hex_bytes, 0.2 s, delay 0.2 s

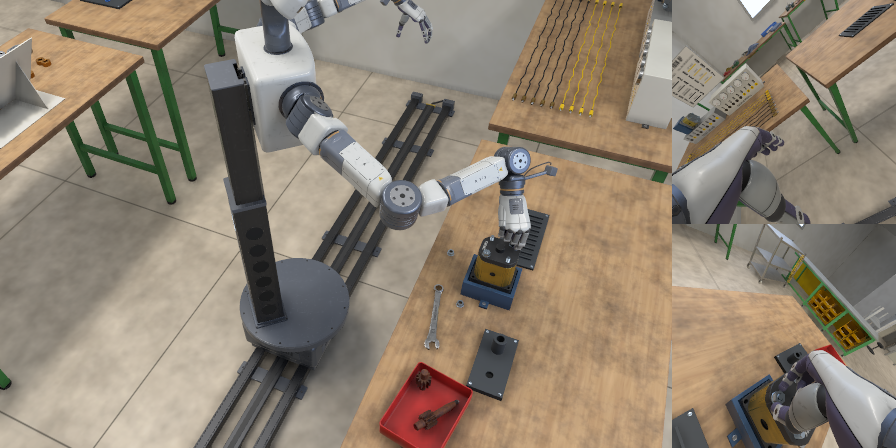R 436 1191 1045, 0 100 0, 5 0 -100, 8, tips 15 31 124, 16 64 125, 7 44 63, -10 43 56, -22 42 51. L 255 1155 2055, 0 100 0, -92 0 39, 96, tips 15 10 123, 21 -103 125, 4 -104 126, -13 -104 122, -29 -103 103. Base. Camera 1372, -2 73 69, 100 3 0

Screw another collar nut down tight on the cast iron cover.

80080080080C7EF291EB38008008008007EC800800800800800800800800800800800800800800800800000800800800800800800800800800800800800800800800800800800
